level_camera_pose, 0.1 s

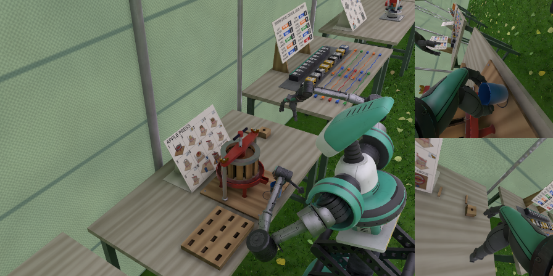R 394 1089 1771, 0 100 0, -50 0 87, 96, tips 15 -12 123, 24 106 124, 6 106 125, -10 40 66, -22 39 59. L 275 1231 1363, -37 89 26, -58 0 -82, 49, tips 15 -11 124, 24 -76 125, 6 -74 125, -10 -42 56, -22 -41 51. Base. Camera 1309, -2 57 82, 100 4 0
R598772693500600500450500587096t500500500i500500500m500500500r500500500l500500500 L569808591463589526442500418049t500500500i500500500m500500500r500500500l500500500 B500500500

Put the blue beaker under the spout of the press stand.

L569809591463589526442500418034t501484498i499509498m500508498l501501501
